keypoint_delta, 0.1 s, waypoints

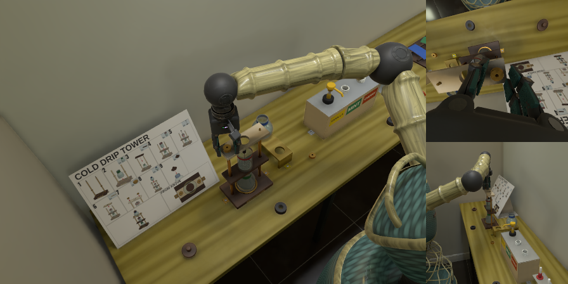R -40 817 648, 0 100 0, -99 0 -11, 43. Camera 1885, -8 77 63, 99 10 0

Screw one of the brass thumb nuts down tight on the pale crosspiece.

R499500500474500497527500503
